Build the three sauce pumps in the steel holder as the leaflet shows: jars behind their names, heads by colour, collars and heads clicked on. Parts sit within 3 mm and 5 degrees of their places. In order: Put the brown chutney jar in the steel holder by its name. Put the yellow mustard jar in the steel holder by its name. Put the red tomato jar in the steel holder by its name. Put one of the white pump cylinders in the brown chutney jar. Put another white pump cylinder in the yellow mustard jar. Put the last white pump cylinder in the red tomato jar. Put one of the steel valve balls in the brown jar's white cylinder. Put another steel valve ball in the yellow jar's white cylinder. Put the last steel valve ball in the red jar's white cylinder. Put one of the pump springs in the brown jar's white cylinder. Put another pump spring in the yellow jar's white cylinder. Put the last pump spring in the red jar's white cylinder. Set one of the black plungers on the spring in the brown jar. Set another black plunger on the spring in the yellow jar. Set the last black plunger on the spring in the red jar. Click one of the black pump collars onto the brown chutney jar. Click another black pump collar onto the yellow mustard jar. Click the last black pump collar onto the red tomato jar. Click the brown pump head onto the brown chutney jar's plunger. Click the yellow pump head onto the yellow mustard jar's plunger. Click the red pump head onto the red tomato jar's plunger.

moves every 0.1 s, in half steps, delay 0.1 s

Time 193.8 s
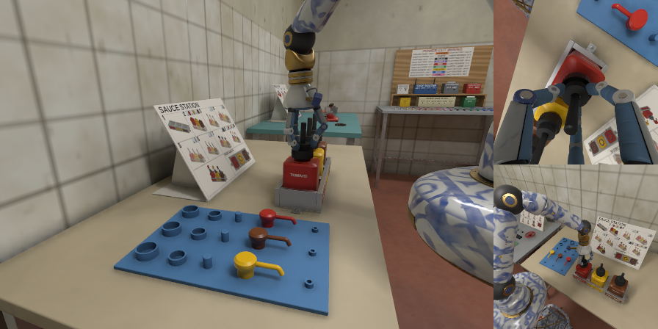C517 R539540421508600500406507532034t500474646i522513646m480512645e568430363

Rt500527486i466481477m530481479
Rt500525488i469482480m527483482
Rt500527486i466481477m530481479
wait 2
R502498499
R504498498502500499500
R502500499
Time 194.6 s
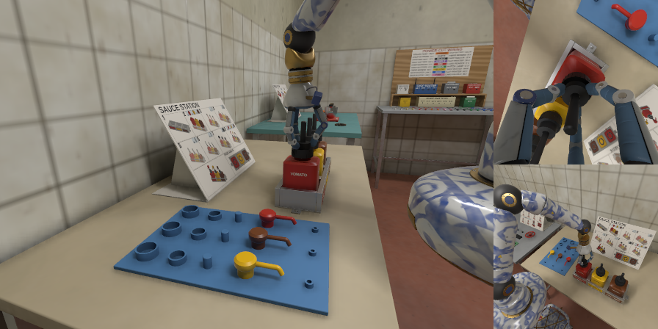C517 R539539421508600500406507532034t500474646i522512646m480512645e568430363

R500502500
R500504500
R500506500
hold
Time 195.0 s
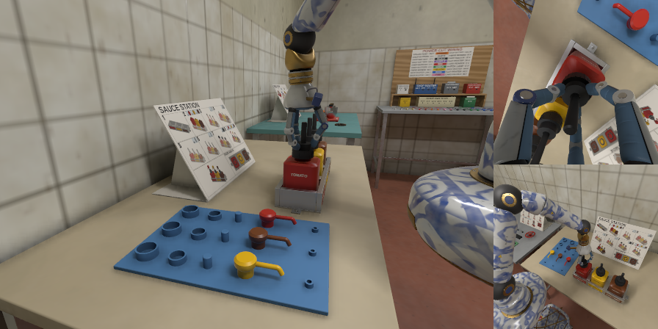C517 R539540421508600501406507532034t500474646i522513646m480512645e568430363

Rt500524488i470482480m528483482
Rt500522490i472483483m525484484
Rt500519492i476485486m522486487
hold
R502496499t500520491i474484484m524485486
R502490499t500523489i471482481m527483483
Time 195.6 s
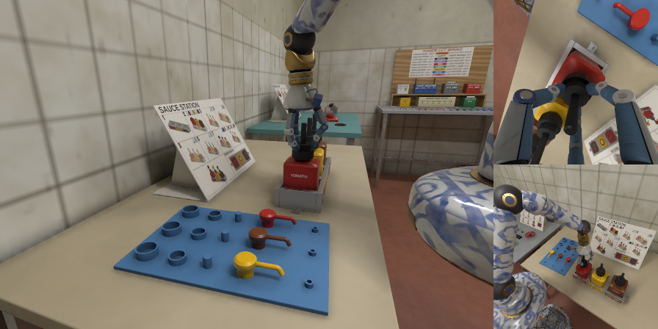C517 R539540421508600501406507532034t500474646i522513646m480512645e568430363

R501490497t500522490i472483482m525484484
R501494497t500523489i471482481m527484483
R501500497t500526488i468481478m529482481
R499502498t500527487i467480477m531481479
